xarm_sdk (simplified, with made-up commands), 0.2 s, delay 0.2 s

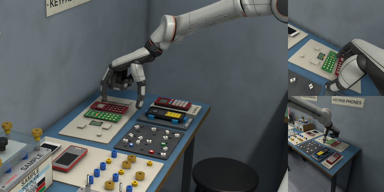R 749 -15 71, -1 22 -98, 99 13 2, 69, tips 21 4 177, 22 128 178, 9 61 105, -14 57 94, -31 56 85. Base. Camera 42 1292 705, 40 -83 -38, -89 -45 5
arm.set_servo_cartesian([748.9, -14.6, 71.0, 179.0, -12.5, 97.8])
arm.set_gripper_position(433)
arm.move_thumb(21.3, 4.0, 176.7)
arm.move_index(21.6, 128.2, 177.5)
arm.move_middle(9.0, 61.4, 105.3)
arm.move_ring(-14.0, 57.2, 93.6)
arm.move_little(-30.5, 55.7, 84.7)
base.move(0.0, 0.0, 0.0)

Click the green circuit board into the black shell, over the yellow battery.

arm.set_servo_cartesian([793.0, 7.8, 55.4, 178.6, -16.1, 98.4])
arm.set_gripper_position(432)
arm.move_thumb(21.5, 4.1, 176.7)
arm.move_index(21.6, 128.4, 177.5)
arm.move_middle(9.0, 61.5, 105.0)
arm.move_ring(-14.1, 57.4, 93.6)
arm.move_little(-30.1, 55.5, 84.3)
base.move(0.1, 0.0, 0.0)
